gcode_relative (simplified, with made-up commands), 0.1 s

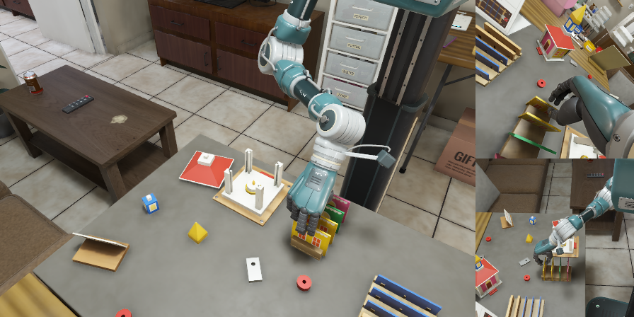R 380 92 831, 0 1 -100, 97 24 0, 10, tips 15 36 123, 23 61 125, 6 61 125, -10 40 65, -21 39 59. Base. Camera 782 314 1425, -48 -55 -68, -75 67 -1

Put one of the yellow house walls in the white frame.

G91 G1 X0.2 Y0.2 Z-3.4 A0.0 B0.0 C0.0 S15.5
